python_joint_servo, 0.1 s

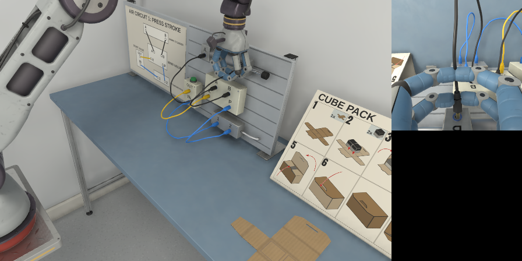R joints 10 37 61 -1 82 -99, 960 -118 270, 0 -1 -100, 2 100 -1, 0, tips 18 -5 129, 18 3 129, -18 11 129, -18 -10 127. Torso joints 334. Base. Camera 333 -640 635, 57 59 -57, 74 -67 5
arm.servo_j([0.174, 0.641, 1.061, -0.013, 1.437, -1.726])
arm.gripper.move(0.000)
arm.move_thumb(0.018, -0.005, 0.129)
arm.move_index(0.018, 0.003, 0.129)
arm.move_middle(-0.018, 0.011, 0.129)
arm.move_ring(-0.018, -0.010, 0.127)
torso.move(0.334)
base.move(0.000, 0.000, 0.000)

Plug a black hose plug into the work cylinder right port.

arm.servo_j([0.173, 0.650, 1.044, -0.013, 1.445, -1.726])
arm.move_thumb(0.018, 0.014, 0.112)
arm.move_index(0.018, -0.026, 0.101)
arm.move_middle(-0.018, -0.019, 0.104)
arm.move_ring(-0.018, 0.018, 0.107)
